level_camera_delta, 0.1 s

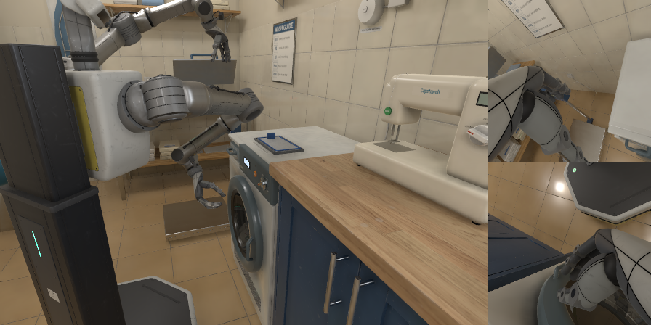R -100 530 978, 92 34 -19, -39 81 -43, 21, tips 16 32 134, 25 69 135, 7 69 135, -11 69 132. L -106 -11 1334, 0 100 0, -45 0 -89, 104, tips 9 10 133, 25 -112 135, 6 -113 135, -11 -113 131. Camera 1211, 0 35 94, 100 0 0

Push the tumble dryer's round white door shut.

done
